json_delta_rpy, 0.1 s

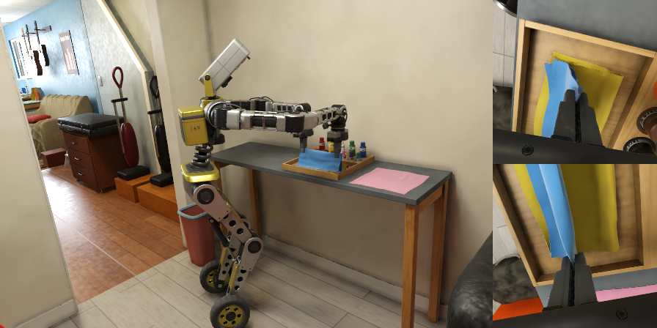R 561 -262 90, -6 -3 -100, 88 48 -6, 3. L 465 -85 90, -5 -2 -100, 88 48 -6, 2. Base. Camera -259 -1787 598, 23 93 -29, 96 -26 -9

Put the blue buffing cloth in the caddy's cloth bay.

{"right": {"position": {"x": 7.8, "y": 3.6, "z": -6.3}, "rotation": {"roll": -0.2, "pitch": 0.6, "yaw": -0.1}, "grip": 0.00}, "left": {"position": {"x": 6.7, "y": 3.8, "z": -6.9}, "rotation": {"roll": -0.2, "pitch": 0.5, "yaw": 0.0}, "grip": 0.00}}
